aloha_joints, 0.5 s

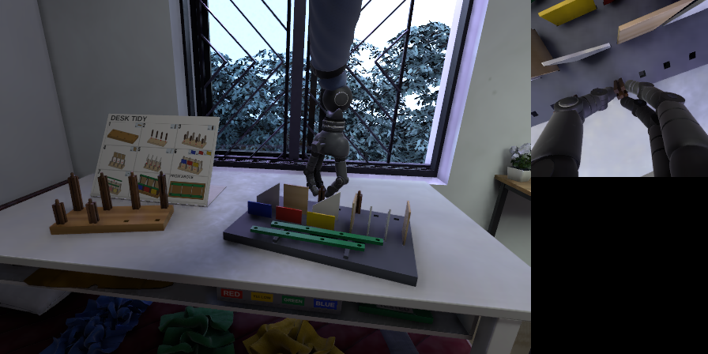R joints 97 39 -124 60 -64 22 50, 936 -514 74, -1 6 -100, 44 90 5, 10, tips 0 -17 177, 15 18 178, -15 13 178. Torso joints 727. Base. Camera 147 -626 367, 89 34 -31, 36 -93 1
[1.689, 0.683, -2.172, 1.045, -1.126, 0.387, 0.867, 0.07, 0.000, -0.017, 0.177, 0.015, 0.018, 0.178, -0.015, 0.013, 0.178, 0.727, 0.000, 0.000, 0.000]

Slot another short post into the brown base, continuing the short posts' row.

[1.689, 0.683, -2.172, 1.045, -1.126, 0.386, 0.867, 0.00, 0.000, -0.011, 0.175, 0.015, 0.013, 0.176, -0.015, 0.007, 0.176, 0.727, 0.000, 0.000, 0.000]
